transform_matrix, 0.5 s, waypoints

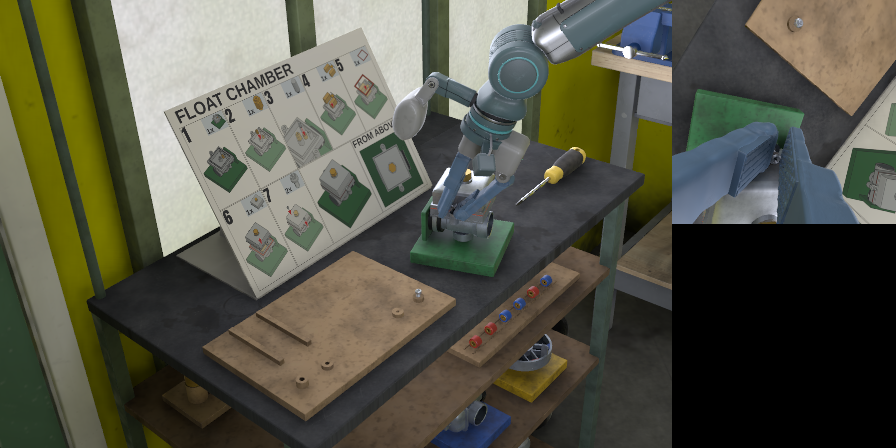R 526 159 106, 35 6 -93, 92 17 36, 8. Base. Camera 39 1119 745, 50 -69 -52, -83 -55 -7
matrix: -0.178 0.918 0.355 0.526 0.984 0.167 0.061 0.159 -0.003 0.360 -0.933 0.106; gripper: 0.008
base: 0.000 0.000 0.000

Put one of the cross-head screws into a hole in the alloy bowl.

matrix: -0.178 0.918 0.355 0.526 0.984 0.167 0.061 0.159 -0.004 0.360 -0.933 0.104; gripper: 0.013
